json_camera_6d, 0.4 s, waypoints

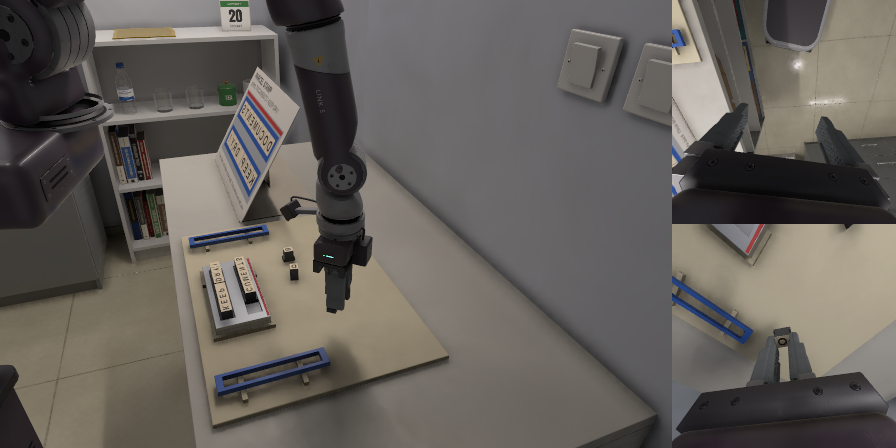R 4 115 738, -2 86 51, 34 -47 81, 17. L -561 -149 916, -2 86 51, -100 3 -8, 94. Base. Camera 1381, 2 -86 -51
{"right": {"position": [0.004, 0.115, 0.738], "rotation": [-0.940, -0.188, 0.284, 0.340, -0.470, 0.814], "gripper": 0.017}, "left": {"position": [-0.561, -0.149, 0.916], "rotation": [0.086, 0.509, -0.856, -0.996, 0.027, -0.084], "gripper": 0.094}, "base": [0.000, 0.000, 0.000]}

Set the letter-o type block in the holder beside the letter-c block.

{"right": {"position": [-0.028, 0.111, 0.743], "rotation": [-0.474, -0.460, 0.751, 0.880, -0.224, 0.418], "gripper": 0.012}, "left": {"position": [-0.561, -0.149, 0.916], "rotation": [0.086, 0.510, -0.856, -0.996, 0.028, -0.083], "gripper": 0.094}, "base": [0.000, 0.000, 0.000]}
